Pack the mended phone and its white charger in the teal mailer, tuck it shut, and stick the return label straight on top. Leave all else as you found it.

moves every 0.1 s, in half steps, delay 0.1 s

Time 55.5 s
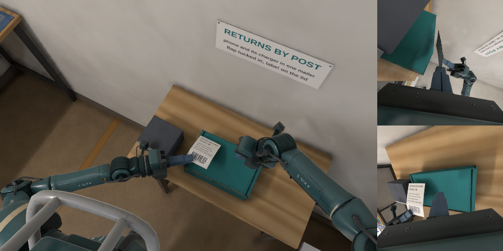C565 R525730327465592520585540465000e574650254 L492731325597510520507401515000e364723292

L567502487501496502500
L537500491
R500500500
L500500500
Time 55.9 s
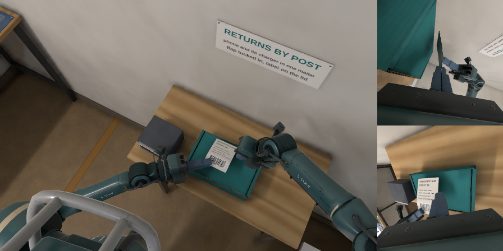C565 R525730327465592520585540465000e574650254 L503732322597511522508402516000e381735282

hold
L500504500
L501516497
R496502505 L500530496
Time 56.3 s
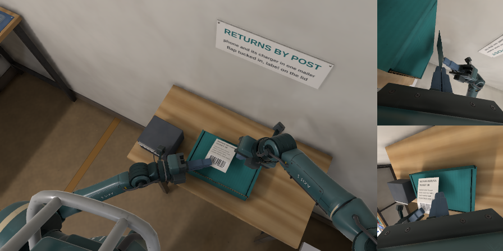C565 R525730327465592520585540465000e574650254 L503732322597511522508402515000e381735282

R480508517 L499532494
R463514532 L498530492
R455518537 L497524495
R457520536 L497522495
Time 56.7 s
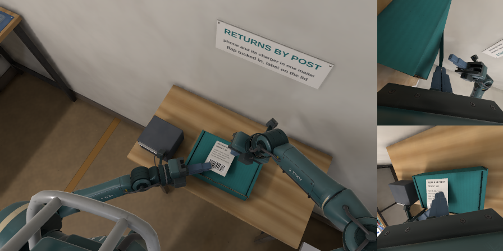C565 R520732332465592520585540465000e571651259 L503739321597511522508401515000e379734283

R467528527 L498512497
R480534517
R491538508
R498538504e491518512
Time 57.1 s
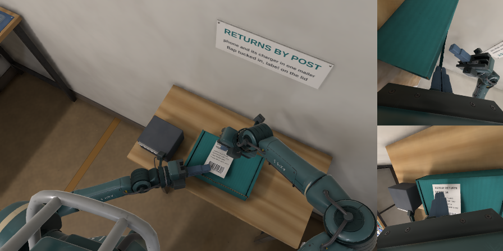C565 R513738338465592520585540465000e566655267 L503741321597511522508402515000e378733283

R500530500e494512509
R501520497e498510504
Re502508499
R502510499
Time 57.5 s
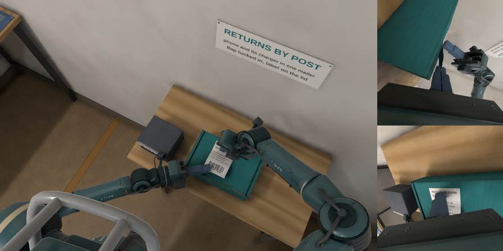C565 R513743338465591520585540465000e565658269 L503741321597511523508401515000e378734283

hold
hold
L500496500499500498512
L498492497499500498513
L484494489500500500500
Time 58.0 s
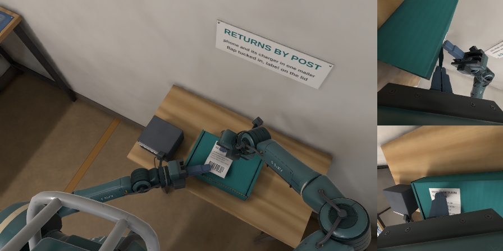C565 R513743338465591520585540465000e565658269 L503741321597511523507402516001e379734283

L470496481500500500513
L458490481
L450480484500500500526
L444462492
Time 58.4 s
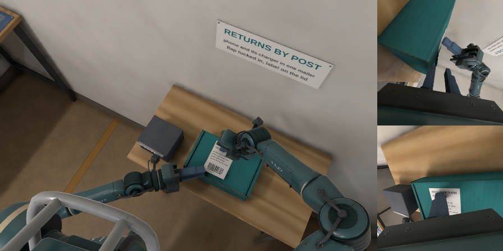C565 R513743338465591520585540465000e565658269 L497739317597511523507401516023e373733279

R502508499 L443448502500500500534
R502496499 L448450504
R500484496 L455456504
R493482485 L476474503
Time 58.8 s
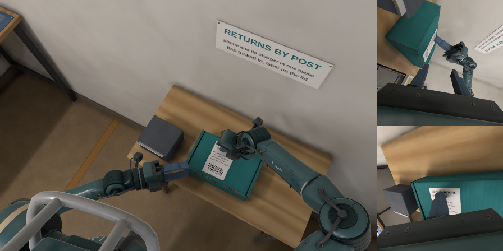C565 R513743338465592520585540465000e565658268 L484729316597511523508402516059e361728277

R486490473e505480492 L493492500
R485496467e503480493 L500500500
R486500469499500503500e505488492
R488510477
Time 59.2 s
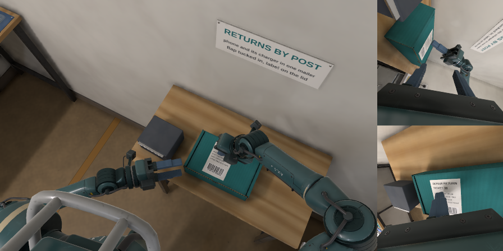C565 R511740333466592520585539465000e566654267 L481726317597511523507401516066e358725277

R494518487
R497520495500498500500
R497514499 L500500500
R500508500
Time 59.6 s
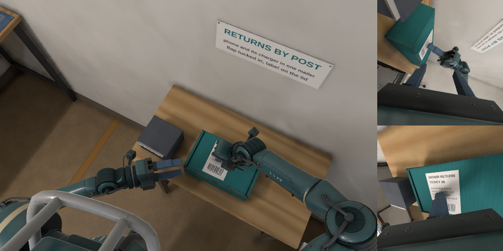C565 R510743329465591520585540465000e566654266 L481726317597511523507401516066e358725278

R500504500
R500494500
R499482498
R492482486
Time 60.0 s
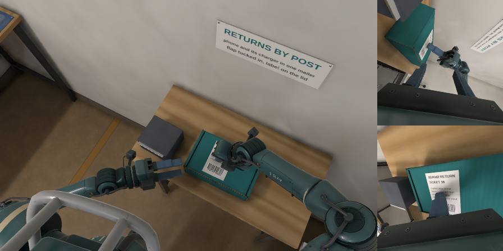C565 R510743329465591520585540466000e566654266 L481726317597511523507401516066e358725277

R486492473e510498487
R485498467e512502485
R486500469e506498491
R489510479e504502495
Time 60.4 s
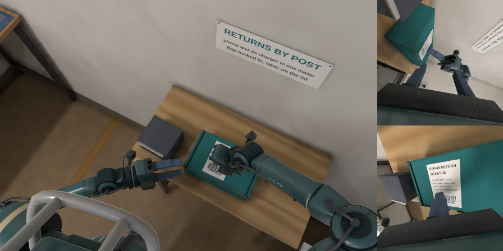C565 R507741325465591520585540466000e568653264 L481726317597511523507401516066e358725277

R493520488e501516502
R497518495e505520497
R499512498e503516498
R500508500e503512498
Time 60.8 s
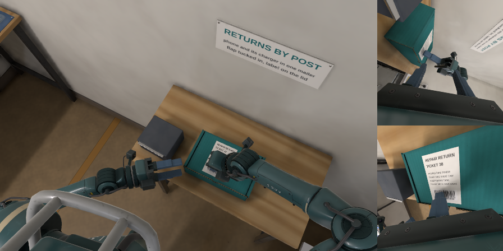C565 R505744321465591520585540466000e569655263 L481726317597511523507401515066e358725277

R500504500
R502492499
R502478499500500500510
R507458496500500500508
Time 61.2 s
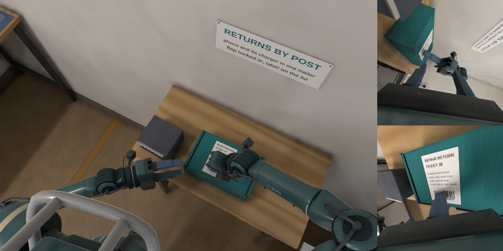C565 R506744321465591520585540466000e569656263 L481726317597511523507401515066e358725278

R519448488500500500525
R542450477
R562456464500500500540
R571458459500500500532
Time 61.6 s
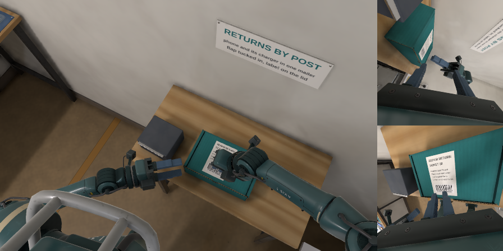C565 R510733318465591520585540466018e574652255 L481726317597511523507401516066e358725278

R571460459499500498540e531488417
R563464461e524490424
R553472467e516496438
R531484481e509500464
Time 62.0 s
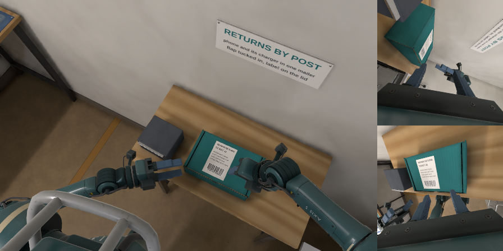C565 R525724309465591520585540466054e581650237 L481726317597511523507401515066e358725278

hold
R501500502
hold
hold
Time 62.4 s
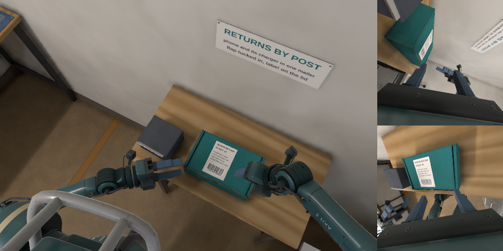C565 R529722307465592520585540466067e582650232 L481726317597511523507401516066e358726277

hold
hold
hold
hold
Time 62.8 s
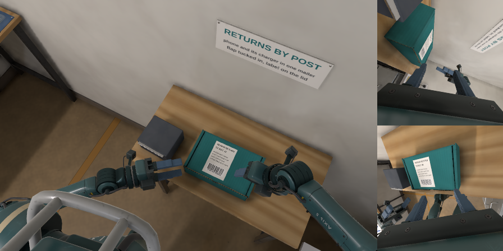C565 R529722307465592520585540466067e582650232 L481726317597511523507401516066e358726277

hold
hold
hold
hold
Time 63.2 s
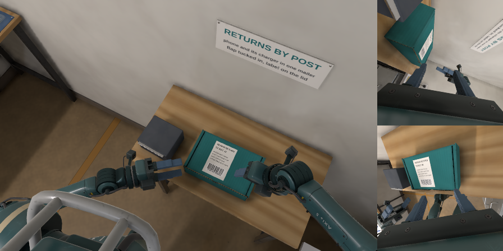C565 R529722307465592520585540466067e582650232 L481726317597511523507401516066e358726277

done
